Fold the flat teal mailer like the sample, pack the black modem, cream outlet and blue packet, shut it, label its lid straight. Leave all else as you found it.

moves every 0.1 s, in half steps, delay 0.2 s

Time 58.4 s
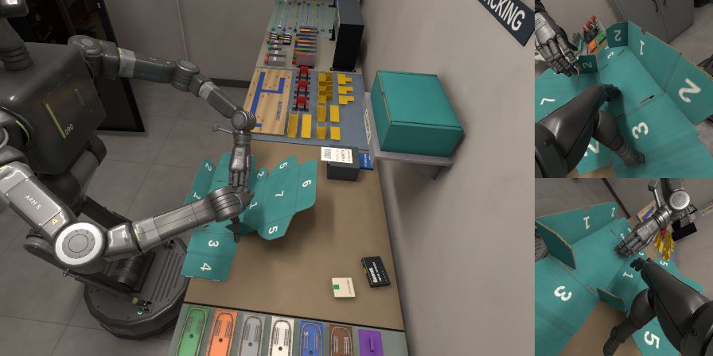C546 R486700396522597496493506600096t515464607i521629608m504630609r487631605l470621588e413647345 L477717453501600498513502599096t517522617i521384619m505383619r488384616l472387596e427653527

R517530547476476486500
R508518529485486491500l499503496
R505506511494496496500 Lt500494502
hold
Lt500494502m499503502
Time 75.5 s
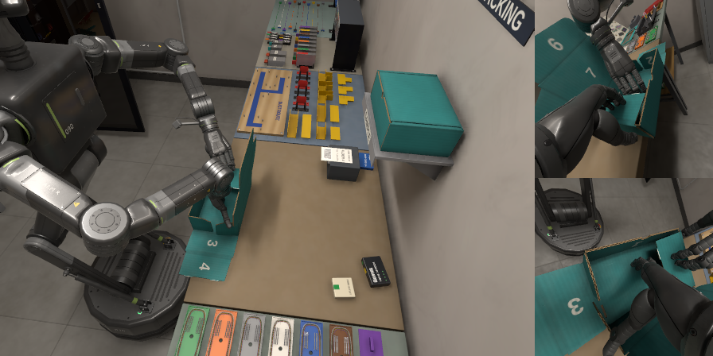C546 R469711406525591468464540585096t515464606i521630607m504631608r487631605l470624585e415646349 L462702451509598480464522591062t515488626i521414626m504407625r488411622l472409608e417642549

L517506490498556501500t501487497i500513499m500511500r500509500l500508500
L509504491498540501500t501486496i499515498m500512499
L502502495498518501500i499514498m500510499r500510500l500510500
Lt498497500i500505500m500504500r500508500l500508500
Lt497501500i500501500m500500501l500506500
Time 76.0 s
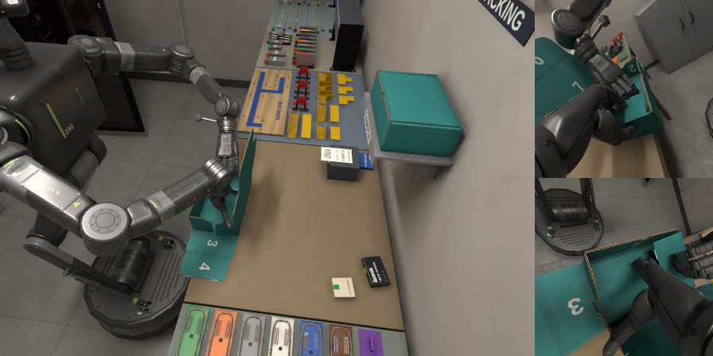C546 R469712406525591468464540584096t515464606i521630607m504630608r487631605l470624585e415646349 L467703450500597477501523597038t517477623i521426625m504422624r488421622l472419609e421646542

Rm501505500 Lt497503500i501499500
Lt498503500i500498500m500499500
Lt500499500i500502500m500502500l500503500
Lt500499500
hold
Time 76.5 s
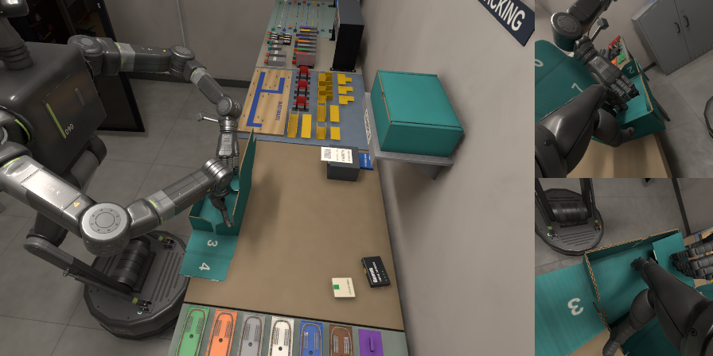C546 R469711406525591468464539585096t515464606i521630607m504631608r487631605l470624585e415646349 L467702449500597477502523597040t515481624i521427625m504423625r488428622l472427609e422646541

L497506499503504501500t500500501m500501500
L498516496504514500500t500501500i500499500r500498500l500497500
Rm501504499 L499526494511520500500i500498500m500501500l500495500
Rt500502501 L498534495523514498500i500497500r500497500l500494500
L497538497536506497500t500493500i500503500r500504500l500502500
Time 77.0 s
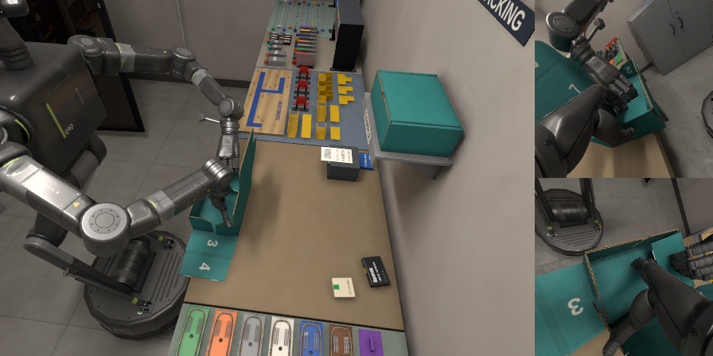C546 R469711406525591468464539585096t515464606i521630607m504630608r487631605l470624585e415646349 L467705449498598479510521597040t515481624i521427625m504424625r488427622l472427609e424647538

L497538497540500496500t501491500m500502500
L497532499537500495500r500502500
L497522499529500496500t500493499i500504500m500502500r500501500l500503500
Rm500504499 L498512501521500497500t500492498i500505499m500503499r500502500l500503500
L499504503t500492498i500506499m500503499
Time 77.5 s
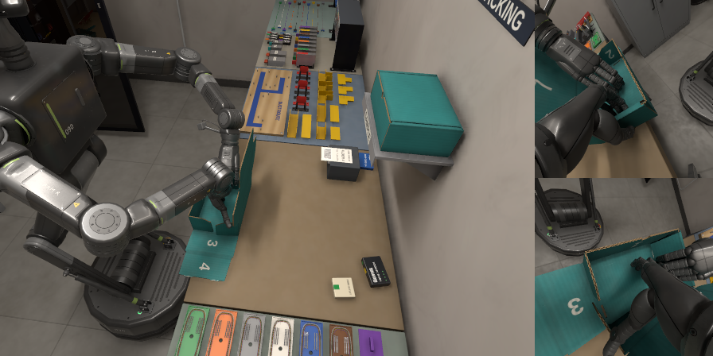C546 R469711406525591468464539585096t515463605i521630607m504631608r487631605l470624585e415646349 L467713450501600509512491599033t515476624i521430625m504426625r488429622l472429609e430643530

Rt499502502 L500500504t501491498i500505499m500503499l500502500
L500500504t501491498i500505499m500502500r500502499
L500500504t500491498i500506499m500502500
L500500504t500490498i500507499m500502500
Lt501489498i499508499m500503500l500501500
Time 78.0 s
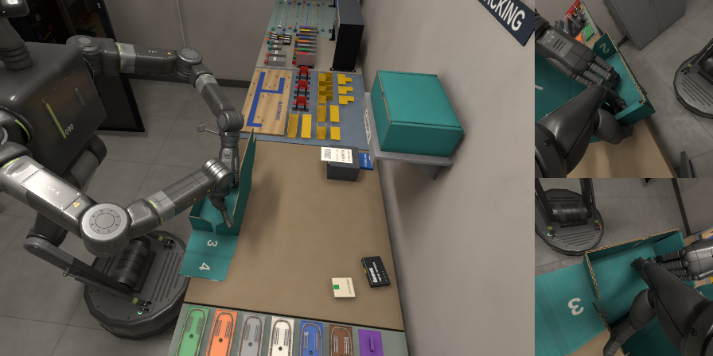C546 R469712406525591468464539585096t515464606i521630607m504631608r487631605l470624585e415646349 L467714450502599514512486598026t515472623i521432625m504430624r488431621l472432609e431642529

L499498503t501488497i499510498m500504500l500502500
Rm501503500 L500498504498500501500t501486496i499511497m500505499r500502500
Rt500502502 L500496504492500501500t501485496i500512497l501502500
L499492507481500502500t501484495i500513496m500505498r500502500
Rt501502501 L499486507473500503500t501483495m501506498r500503499
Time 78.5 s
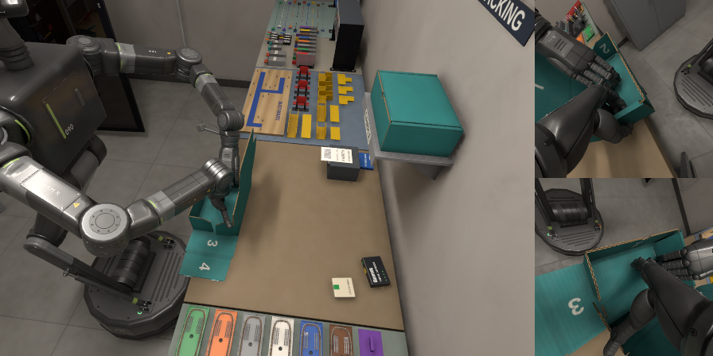C546 R469712406525591468464539585096t515464606i521630607m504631608r487631605l470624585e415646349 L467713451501599511512489599022t515470623i521433625m504432625r488432621l472434609e430643530

Rm501503500 L499484507469500503500t502483494i499513496r500503499l500501500
L502482504467500504500t502482494i499513496m500505499
L502484504469498503500t502481493i499513496m500505499r500502500l500502500
L501486502477498502500t502479493i500513497m500505499
L500488500487500501500t502477491i500514496m500505498r500502500
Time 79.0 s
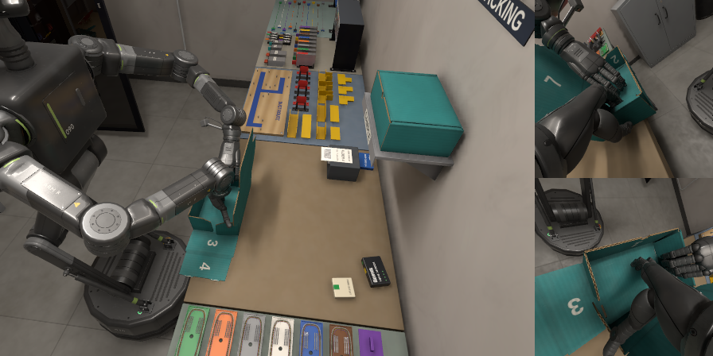C546 R469711407525591468464539585096t515463606i521630607m504631608r487631605l470624585e415646349 L467712452498599485512515598017t515468623i520437624m504435624r488435621l473436609e423649537

L502490499492500501500t502476491i500514496m500505499r500503500l500503499
L501492497494500501500t502474490i499515495m500506498e501498502
Rt500501501 L499492498496500500500t502473489r500502500
L499492498496500500500t503472488i499514495m500505498r500503499
L498492496t503471487i499514494m500505498
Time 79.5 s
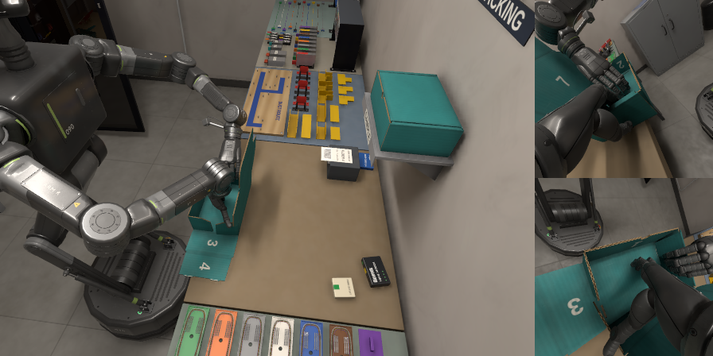C546 R469711407525592468464539585096t515464606i521630607m504630608r487631605l470624585e415647349 L468711452497597477512523597010t515465623i521442624m504440623r488438621l472437609e422651538

Rm500504500 Lt503471487i499514495r500502500l501502500
Lt503471486m500504499
Rt499501501 Lt503470485i500514494m500504499r500502500l500503500
Lt503468484i500515494m500505499r500503499
Rm499504500 L497492493506500499500t504467483i500516493
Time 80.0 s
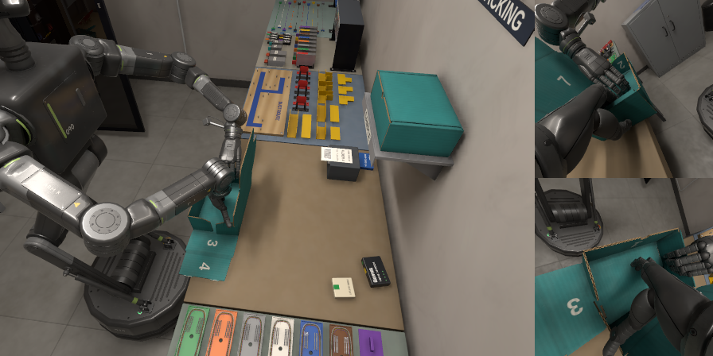C546 R469711407525592469464539585096t515463606i521630607m504630608r487631605l470624585e415647349 L468711453497597476512524596005t515463623i520444624m504442623r488440621l473438609e421651538

L497494493516500497500t504465482i499516493m501506498l501504499
Rt500501501m499505500 L498496495523500497500
L498498495525500498500
L497500493530500498500
L499504492535500495500i500517492
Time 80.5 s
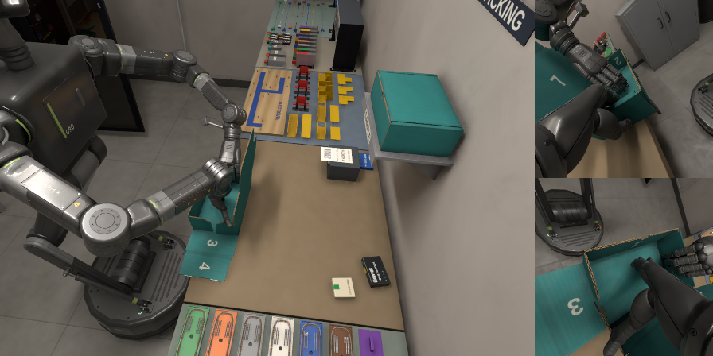C546 R469711407525592468464539585096t514464606i521630607m504631608r487631605l470624585e415647349 L468712453499599489512511599004t515463623i519445624m505443623r488441620l473440609e425647536

L498510490539500494500
Rt501501501m501504499 L499514492541500495500t503470486i502515494m500504499e534468454
L500514496529498496500t502486496i502507498m500501500l500499500e523476468
Lt501500500i501499501m500499501r500499500
L499506503498500501500t500500499i499497500m500498500r500498500l500498500
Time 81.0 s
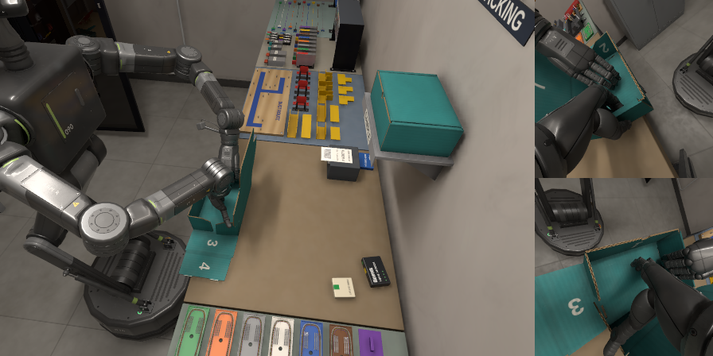C546 R468711406525591468464539585096t514464606i521630607m503631608r487631605l470624585e415647349 L468712452502598518512481598004t515465624i519446624m505444623r488443620l473442608e432640528

L498496505488500503500t500497499i500499500m500499500r500499500l499500500
L499476507479500503500t500497499m500499500r500499500l500499500
Rm501503500 L499452507473500503500t500500499i500498500m500497500r500497500l500497500
L500428509477500503500t500509499i500490500m500489500r500490501l500491501
L499414512487500501500t500512500i501485500m500488501r500489501l500490501
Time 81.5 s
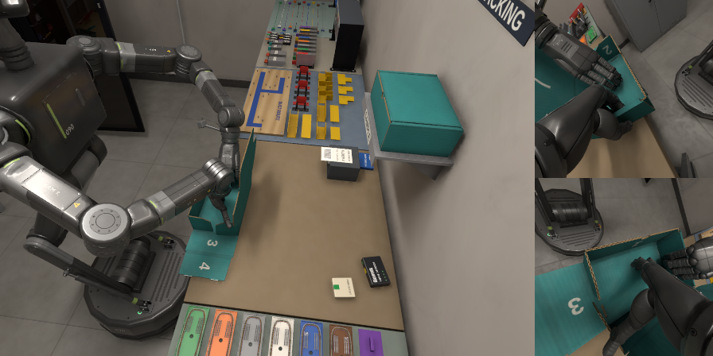C546 R469711406525591468464539585096t515464606i521630607m504631608r487631605l470624585e415646349 L468708452501600506512494599009t515466624i518442624m505441624r488440620l473440608e429641533

L501428522494500501500t500509501i502491501m500493502r500493501l500492500
L503458531498500501500t500503501i502497501l500495500e491476524
L503492527
Rm501503500 L501514513
L499526503503500501500
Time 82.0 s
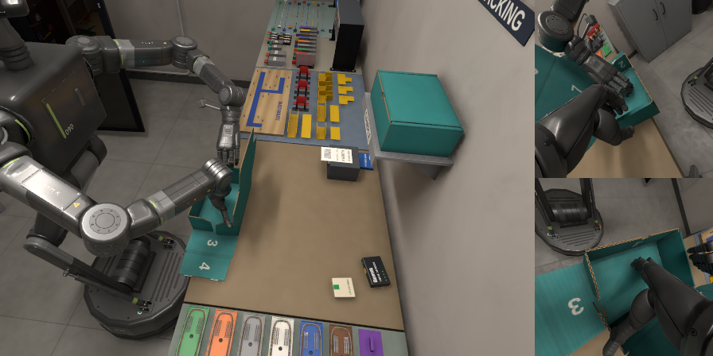C546 R469711406525591468464539585096t515464606i521630607m504631608r487631605l470624585e415646349 L468694458500600500512500599031t515476624i520430625m505431625r488430621l473428609e426636540

L498522501505500502500
L499526503507500501500m499499500
Rm502503499 L500532504508500503500i501498501
L499534507
L499534507507500501500i501496502
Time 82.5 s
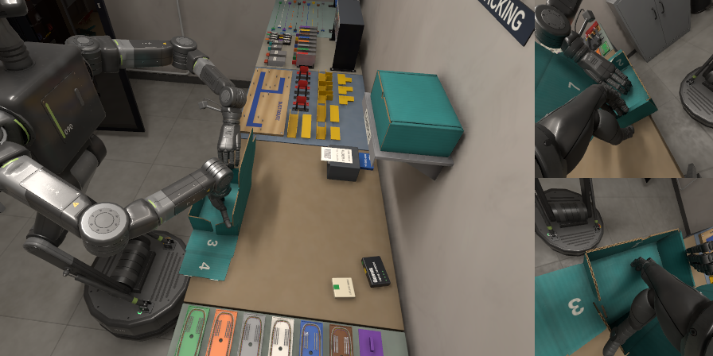C546 R468711406525591468464539585096t515464606i521630607m503631608r487631605l470624585e415646349 L468697457499600501512499599028t515476624i521433624m504432624r488430621l473428609e427637539

Li500495502m500496502
Rm503502500
Rt500501500 L498534510i500493502m500495502
hold
Rm504503500 Li500492503m500495503
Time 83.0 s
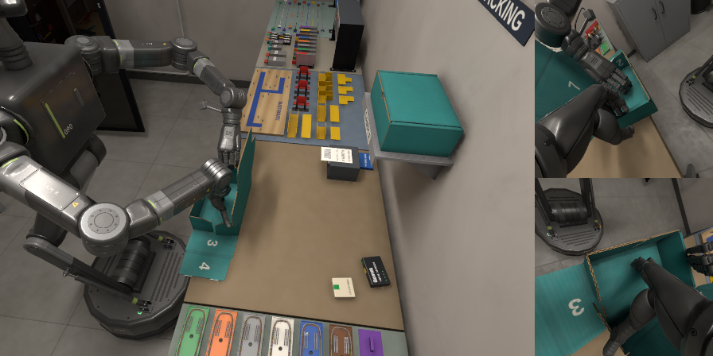C546 R468712406525591468464540585096t515463606i521630607m503630608r487631605l470624585e415647349 L468697457499600501512499599028t515476624i521433624m504432624r488430621l473428609e427637538

Lm500495503
Li500492503m500495503
Rm504503500 L497526508i500491502m500494503
L496500506502500499500
Rm504503500 L495474513499498498500t500503500i500488501m500491502r500496500l500496500
L495450533499492498500t500504500i500494500m500492501
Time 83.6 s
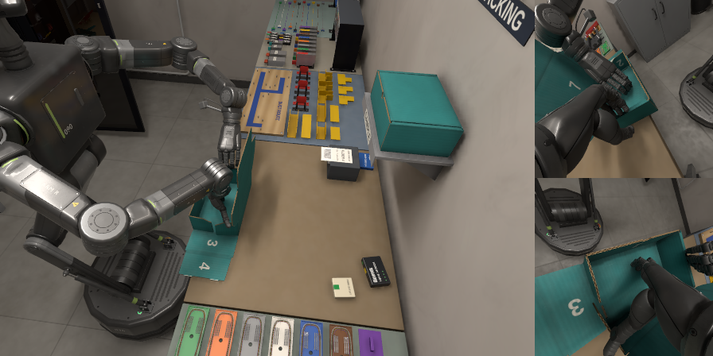C546 R468712407525591468464539585096t515463605i521630607m504630608r487631605l470624585e415647349 L468697458499600501512499599031t515476624i521431626m504430626r488430621l473428609e426637539

L495438553499486498500t500503500i500502499m500499499
L496448556501482502500t500506500i500501499m500499498r500495500l500495500e468470547
Rm502503501 L506460552499476507500t500504500i500501499m500500498r500496500l500496500e476470535
L520474546497462519500t500507500i500495499m500496499r500494500l500494500e482484523
Rm502503500 L531482541496450526500t500503500i500497500m500498500r500497500l500497500e484492518
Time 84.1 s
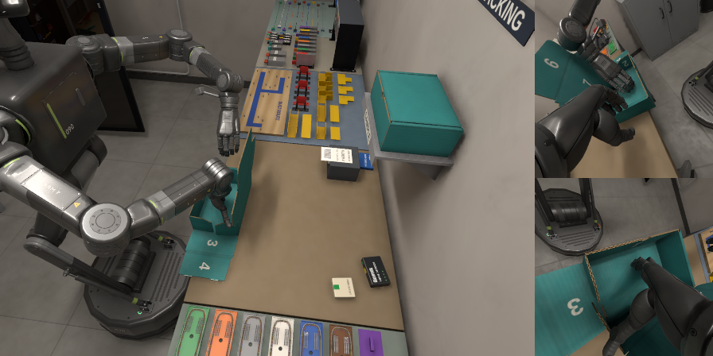C546 R469712407525591468465539585096t516463605i521630607m505630608r487631605l470624585e415647349 L468685468499600499501501600044t515482624i521424626m504423626r488424621l473422609e419630550

Rt499501501 L537490534494446531500t500506500i500494500m500494500r500494500l500496500e494496507
Rm501503500 L541492523493446529500t500503500i500497500m500497500r500497500l500497500
L542498510491446530500t500504500i500496500m500496500r500496500l500496500
L540502502490446531500
L540506497487448530500
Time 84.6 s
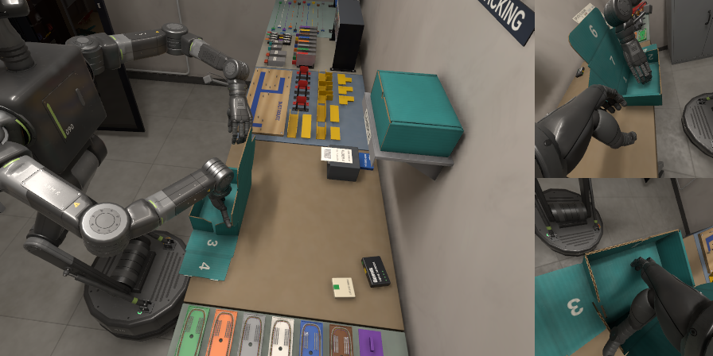C546 R469712407525592468464539585096t515463605i521630607m505630608r487631605l470624585e415647349 L476682477478597489458501591056t515489624i521417625m504417625r488417621l473415609e418629551

Rt499501501 L542508497487448530500
L546510495487448530500
Rm501504500 L548512494487448530500
L551514493485448531500e515506480
L558518492485448531500e521506473
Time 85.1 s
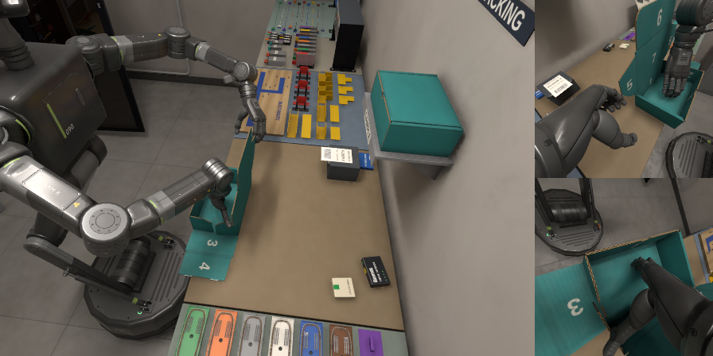C546 R469712407525592468464539585096t515463606i521630607m504630608r487631605l470624585e415647349 L487684475463585463422493562060t515490624i521415626m504415625r488415621l473413609e421632548

L567518488484448529500
Rm501504499 L571522477484450527500
L567522459482456523500
L553518442484466518500
L524510430490480511500
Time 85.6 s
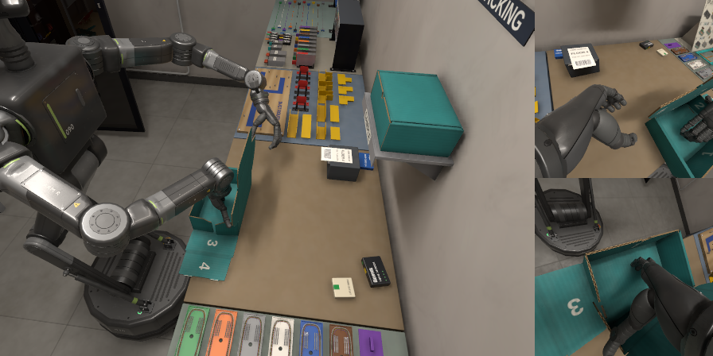C546 R469712407525592468464539585096t515463606i521630607m504630608r487631605l470624585e415647349 L503688471465568435406476525060t515490624i521415626m504415625r488415621l473413609e428636537

Rm500504500 L498500437
L491496465
hold
L498500501
hold
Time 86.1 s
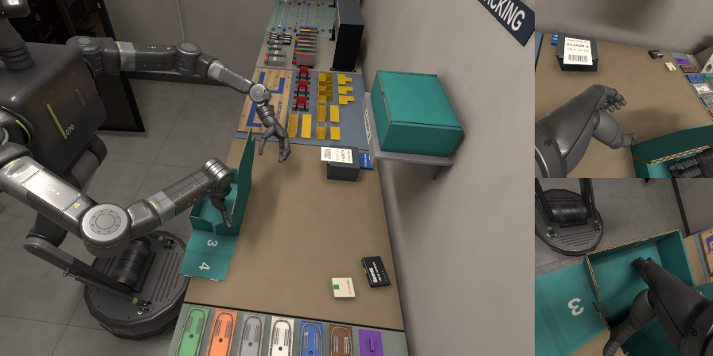C546 R469712406525592468464539585096t515464606i521630607m504631608r487631605l470624585e415647349 L508690457469561427406470515060t515490624i521415626m504415625r488415621l473413609e431638531

hold
L487498499e496490511
Rm501503499 L473498499
L461496502
L459498505
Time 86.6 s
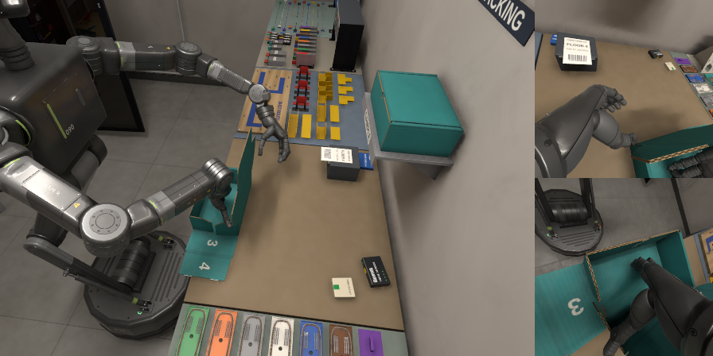C546 R469712406525592468464539585096t515463606i521630607m504631608r487631605l470624585e415646349 L507690458469561427406471515060t515490624i521415626m504415625r488415621l473413609e430637534

L456498504
L454498501t500502500
L451498493
Rm500503501 L448498486t501505500
L452498475
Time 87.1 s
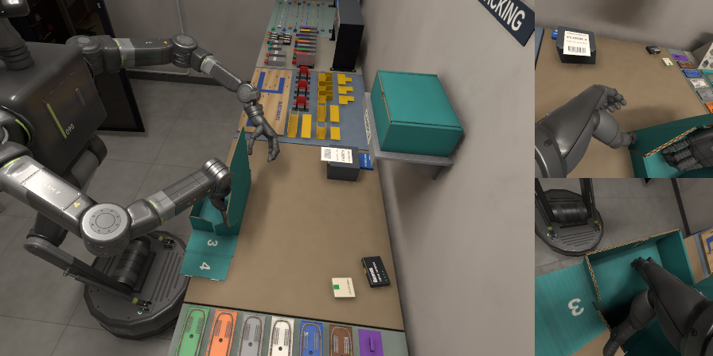C546 R468712407525592468464539585096t515464606i521630607m505631607r487631605l470624585e415647349 L496690459470561427405471515057t514488624i521415626m504415625r488415621l473413609e425634542

Rm499502501 L459500468t502507500e502482504
Rm498501501 L470498461t503508500
L476498456
Rm497501502 L489498450t503506500
Rm497500502 L502498449t503503500
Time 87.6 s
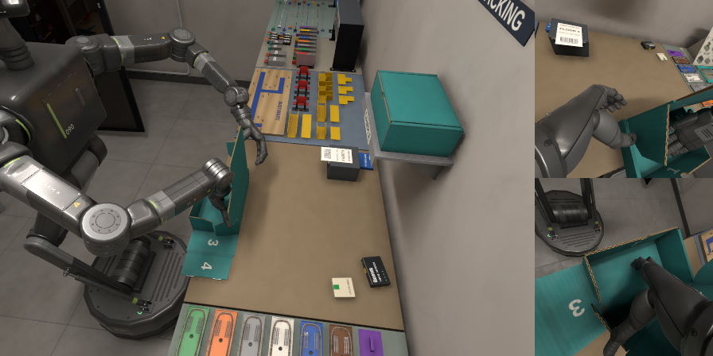C546 R468712407524592469463539585096t514464606i521630607m506632607r487631605l470624585e415647349 L486690452469561427406471515061t514492624i521415626m504415625r488415621l473413609e425631543

Rm496500502 L514498452
L519498459t502499500i500501500m500502500r500502500l500501500
Rt501501500 L517490469t501499500i500505500m500505500r500505500l500504500
Rm496499502 L507482477t501498500i500506500m500506500r500507500l500506500
Rt501501501 L500482485i500510500m500510500r500510500l500510500
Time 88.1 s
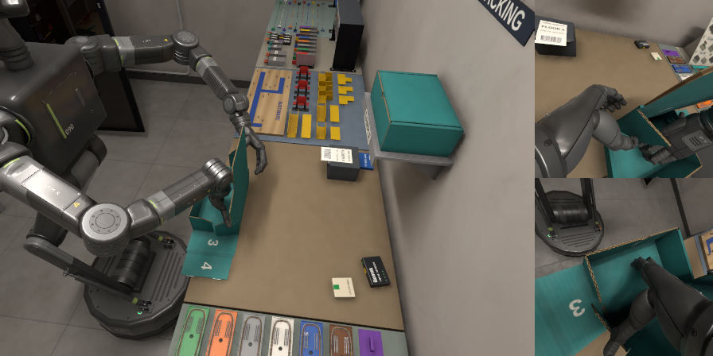C546 R468712407524592469463539584096t514464606i521630607m505632607r487631605l470624585e415647349 L488690441469561427406470515065t514496624i521416626m504417625r488416621l473414609e430631535

L496490491t501495501i500502500m500501500r500505500l500505500
Rm496498503 L497496493t502484500i500504499m500500499
Rt502501501 L498498495t503470497i499509498m500502499
Lt504460491i499517496m500508498
L499500498
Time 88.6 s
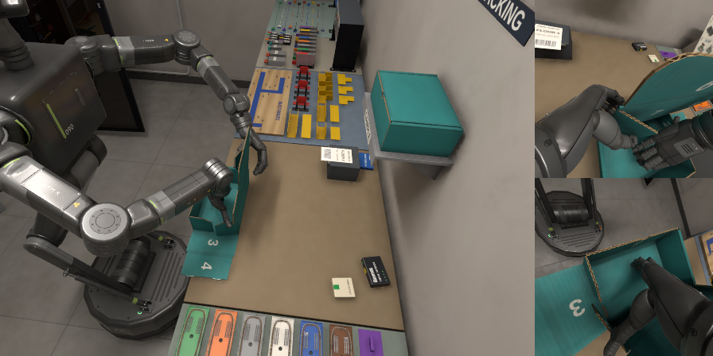C546 R468712407524592469462539584096t514463606i521630607m505632608r487631605l470624585e415647349 L488687438469561427406471515048t515487624i521425625m504423625r488425621l473423609e431629534

Rm496498503 Lt502474489i500517495m500515497r500503500l500503500
Rm497497503 Lt501483493i500514497m500514498r500509500l500509500
Li500515496m501511498r500513500l500514500
Rt503501501m498497503 Lt502481491i499516495m501508499r500513500l500513500
Rm498497503 Lt503477489i499517494m500509498r500510500l500510500
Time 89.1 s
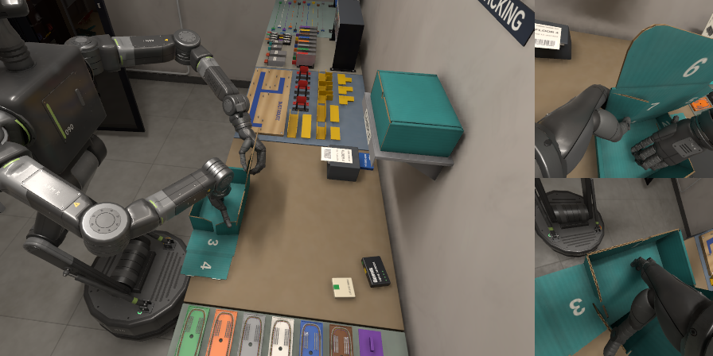C546 R468712407525592469462539584096t514463606i521630607m503632608r487631605l470624585e415647349 L488687438470561427406471515005t517460620i521441623m504438623r488431621l473429610e431629534

Lt503476488r500505498
Rm498496503 Lt503474487i499517494m500508498r501506498l501503499
Lt504472486i499517494m501509498l501504499
Lm501509497r501504499l501503499
Lt502482492i501510496m500505498r500502499l500501500
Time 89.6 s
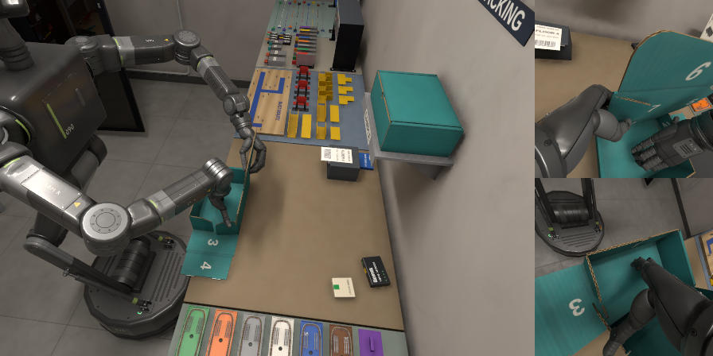C546 R468712407525592469462539584096t515463606i521630607m503631608r487631605l470624585e416647349 L489687438470561427405471515005t516462621i519443624m504441625r488439622l472440610e431629534

Lt500497499i500501499m500500499r499500500l500499500
Lt500501500i500499500m500499500r500499500l500499500
Rm499496503 Li499498500m500498500r500498500l500498500
L499500498t500501500i500497500m500497500r500497500l500497500
Li500497500m500497500r500497500l500497500
Rt501501500 Lt500507500i500493500m500493500r500493500l500492500
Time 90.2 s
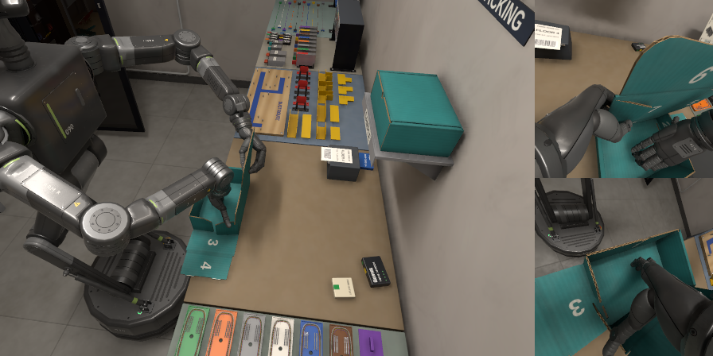C546 R468712407525592469462539584096t516463606i521630607m503631608r487631605l470624585e416647349 L488688438469561427406471515009t516465622i520441624m504439625r487437622l473438610e431629534

Lt499510501i501492500l500492500
Rt501501501 Lt499511502i501493501m500495501
Lt500508502
L499498507t500510501i500494501m500495500r500495500l500495499
L499498533t501514500i500490500m500490500r500490500l500490499
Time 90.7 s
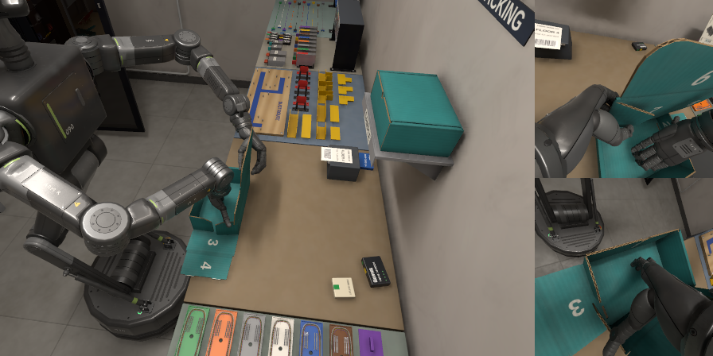C546 R468712407525592469462539584096t515463605i521630607m504630608r487631605l470624585e415647349 L488688438469561427406471515031t514477624i521432625m504431625r487430622l473428610e431629534

Rm499496504 L501498561t501506500i500496500m500496500r500496500l500496500e476502539
L504498583t501507500i500494500m500494500r500495499l500494500
R499506494496502500500 L504500592t500502500i500495500m500495500r500496499l500496500
R498492495501504502500 L502500598t500499500r500496500
R491472495509506505500t500501501i500499500m500497502r500499500 L490496592507506495500t500499500i500495500m500495500r500495500l500496500
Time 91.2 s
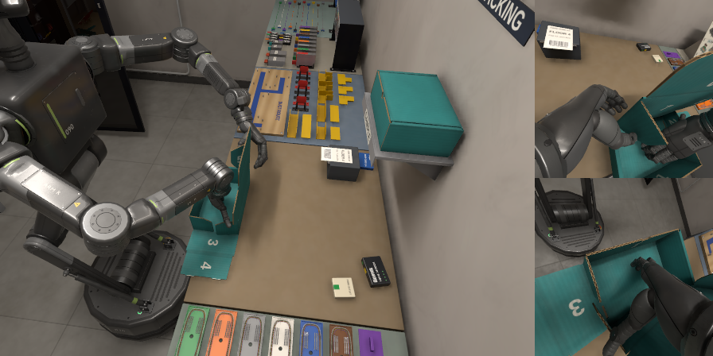C546 R468712407525592469463539584096t515463606i521630607m504631608r487631605l470624585e415647349 L489687451470561427406471515054t515491625i521422625m504422625r487422622l473419609e424631544

R482444499522510510500m501500499 L463488573520520487500r500496500
R474430492532518512500t499502502i500499501m501500501r500497502l501499502 L440482553532534479500t500502500i500495500m500495500r500495500l500495500e470460537
R467432469532534514500t499503502i500498501m501498501 L430480531537540475500t500503500i500496500m500496500r500495500l500496500e477460528
R463446446531546515500t500501501i500500501m500499501r500500501 L431482511535542471500t500503500i500497500m500497500l500497500e479468522
R463462431529552516500t500503503i500498502r500497503l501498502 L429482492532544468500t500505500i500495500m500495500r500495500l500496499e485472515
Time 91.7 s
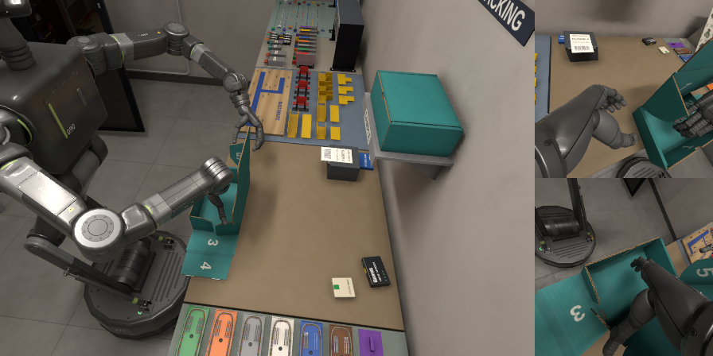C546 R464701406514597483469521593096t515465608i521629608m504628611r487629606l470623586e410645339 L481686471466575443406477526062t515491625i521415625m504415625r487414622l473412609e415626555

R462476429528552514500t500506504i500497502m500498501r500495505l501497504 L426480476529546467500i500496500m500496500r500497500e492474508
R459488437524554505500t500499500i500498501m500499501r500498501l500501500 L428480462526546469500t500506500i500494500m500494500r500495500l500495498e502480499
R457496447519556498500t500503503i500496504m500495504r500495504l501497503 L433484449524544470500i500497500
R457500451515558495500i500497503m500496504r500496503l501496504 L441488436523544468500t500506500i500494500m500494500r500494500l499495498
R458502455515558494500t500504503i500496504m500495504r500495504l501495505 L451496423519544470500i500496500
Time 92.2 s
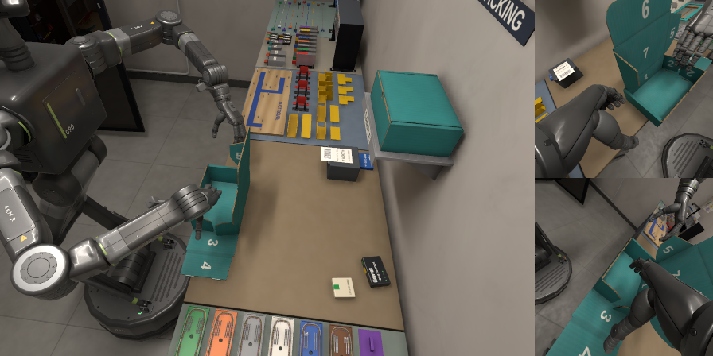C546 R454694391502600503515496599096t515468611i521626610m504625612r487625610l471621588e388646318 L464683468475594478418491557076t515498625i521407626m504407625r487407622l473406607e414620556

R462504458515558494500t500503502i500495504m500496503r500497502e404472451 L461506406513540475500t500505500i500495500m500495500r500495500l500496498
R464506463515558494500i500495504m500495503r500496502l500499501 L466518395509536481500t500504500i500496500m500496500r500496500
R469506470514558492500t500502501i500495503m500497502l500499501 L469528391507534482500t500505500i500495500m500495500r500495500l500496498
R472508477512556488500t500503502i500496503m500498502r500498502l500498501 L485534402505530482500
R477510484510552487500t500504502m500499501e436512493 L520540428502518490500i500499500e543518424
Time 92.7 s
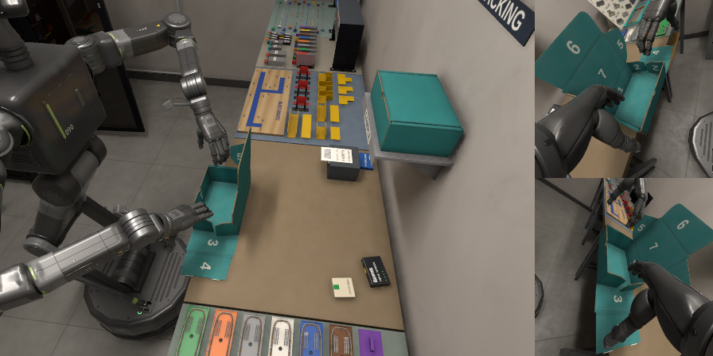C546 R445695380512598513561482577096t515474615i521619617m504618618r487618615l472615594e364640306 L454685446494600498442498582092t515506624i521399625m504400626r487400622l473401605e428621540

R484514488507548486500t500507503i500495502m500497501r500498501l500499501e442534502 L551544451
R486520489504548485500t500499500i500499501m500499501e447546508 L549560472
R489526490503548483500t500501501 L527578488
R489532490505550482500t500504501i500497501m500499500r500499501l500499501 L513588499
R486540489505554481500t501500500i500499500m500499500r500500501 L505584502
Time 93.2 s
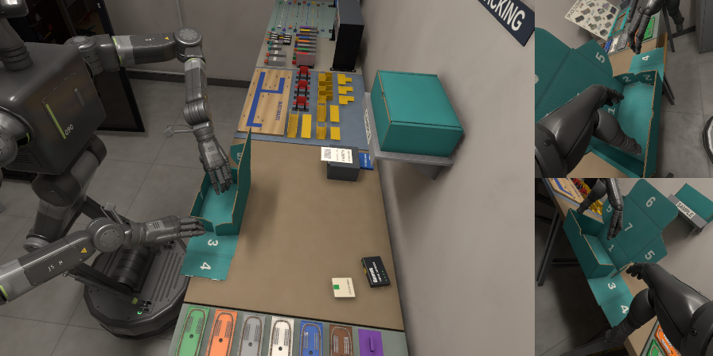C546 R441699376529595511585469542096t515478617i521614620m504615620r487615616l472613596e349648307 L461698431499600500452499588096t515509624i521397625m504397625r487397622l472398603e435628526

R483544490505558481500t501500500i500498501r500499501l500498501 L501566502
R482550493505560481500t500504502i500496502m500498501l500499501 L499534503
R475554498506550478500t499500500i500501499m500500501r500500499l500501500
R461558502500532471500r500501500e393584609
R450560505496516467500t500497499i500504498m500502499r500501499l500501499e368564626
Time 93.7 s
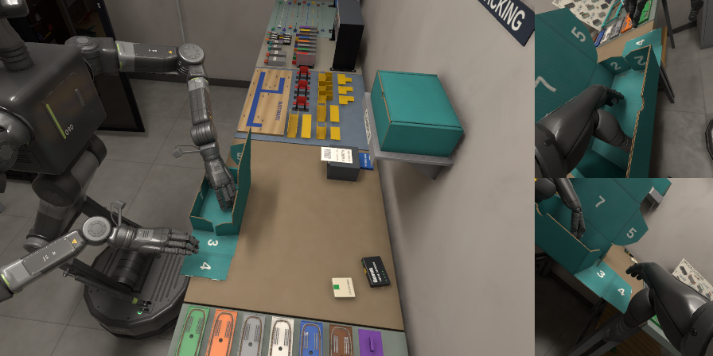C546 R438710373547588497588453496096t515482619i521610621m504614621r488614617l472611597e333673323 L462714430500600500452500588096t515509624i521397625m504397625r487397622l472398603e435637523

R442560506494508467500m500501499 L499498503
R440556509493504475500
R460538509495500485500
hold
hold
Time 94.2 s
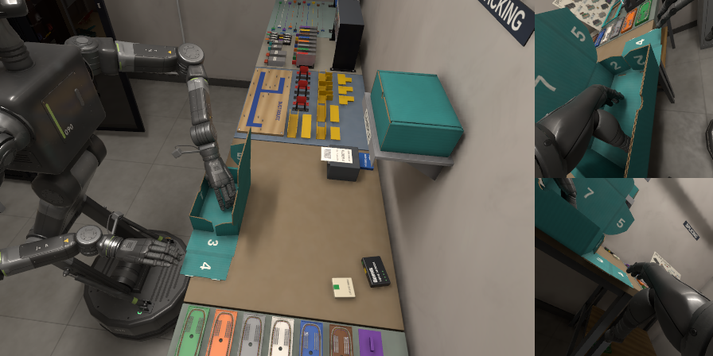C546 R425724373567573489572432488096t515479618i521614619m504615620r487615616l472611598e308682347 L462713431500600500452500587096t515509624i521397625m504397625r487397622l472398603e435637523

R502500499
hold
hold
R501498502
hold
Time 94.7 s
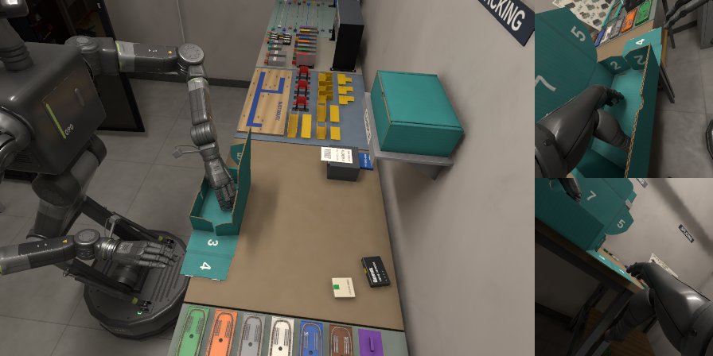C546 R424725373568572489571431488096t515479618i521614619m504615620r487615616l472611598e308682347 L462713430500600500452500587096t515509624i521397625m504397625r487397622l472398603e435637524

L501498502
hold
hold
L501500502
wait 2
R503522501498498496500 L502510504500498500500
R506548504499498492500 L501520508500496500500
R509560505498498490500 L501522508e497512499
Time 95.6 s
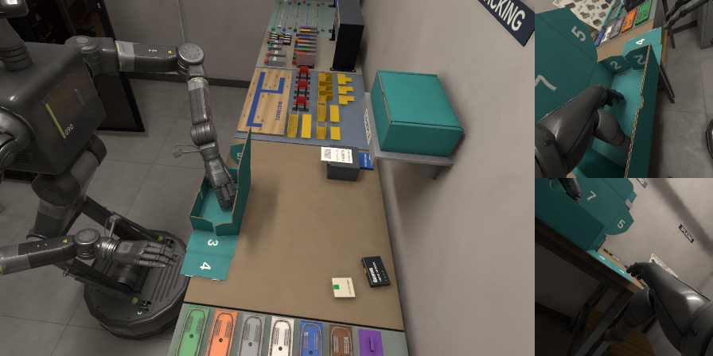C546 R424725373568572489571431489096t515479618i521614619m504615620r487615616l472611598e308682347 L462714431500600500451500587096t515509624i521397625m504397625r487397622l472398603e435637524

R515556504498498490500 L502518504e500506496
R545542498499498494500
R571520493
R560478493501500497500
R529440500499500494500
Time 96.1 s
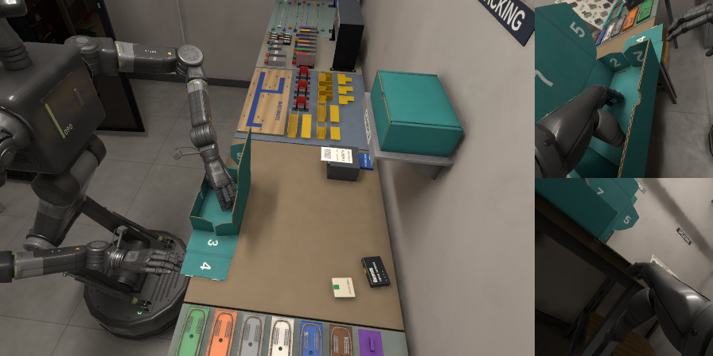C546 R431738374574566490566425491096t515479618i521614619m504615620r487615616l472611598e319689349 L462716431501600498450502587096t515509624i521397625m504398625r487397622l472398603e434639524

R507426510
R501428517t500501500r500499501l499500500
R497432528i500499501m500499501l499501499e470500526 Lt500498500
R494434536501502502500t500503502i501498501m500497502r500499501l500498502e472504534
R506432539507506506500t500502501i501500500m500499500r500496503 Lt500498501m499498502
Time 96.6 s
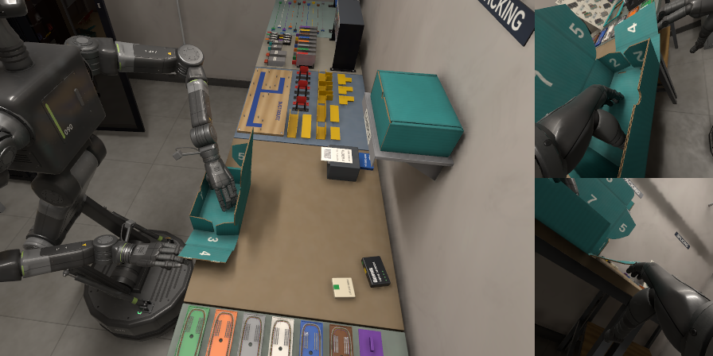C546 R436723375576564489564423491096t515480618i520613620m504615620r487615617l472610599e316688351 L462716431501600498450502587096t515510624i521397625m504398625r487397622l472398603e434639524

R522430540516508511500t500512504i500495502m500497501r500494504l500497502
R537428545524510514500t500522505i500490503m500494501r500494503
R544434550529510516500t500524504i500489503m500493501e565532528
R554440557531514515500t501524502i500489502m500493501l500498501e583540549
R559448559532514512500t501519502i500489504m500491503r500495501l500496503e593538557
